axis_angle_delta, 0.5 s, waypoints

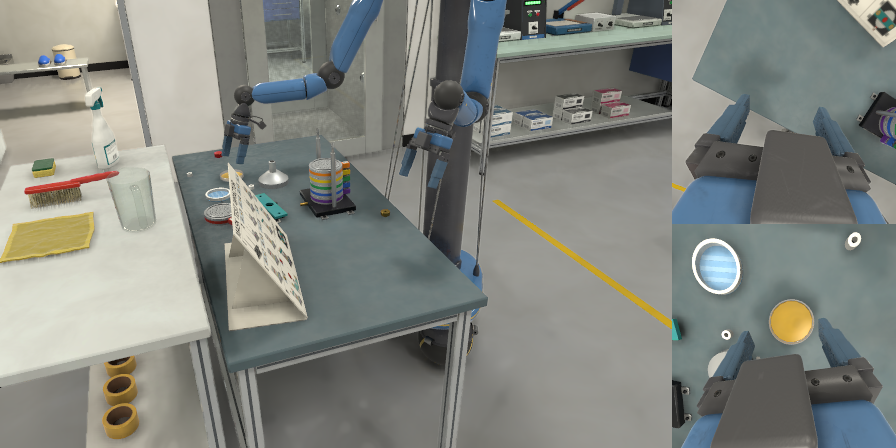R 562 -487 83, 34 -4 -94, -14 -99 0, 94. L 548 318 226, 43 -6 -90, -14 -99 0, 93. Base. Camera 1663 1077 822, -63 -61 -48, -68 73 -2

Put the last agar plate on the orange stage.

right position: 0.8 -1.2 -1.9; rotation: -0.66 -0.75 0.07 0.4
left position: 0.0 0.0 0.0; rotation: -0.36 0.93 0.12 0.3; gripper: 9.4
base: 0.0 0.0 0.0
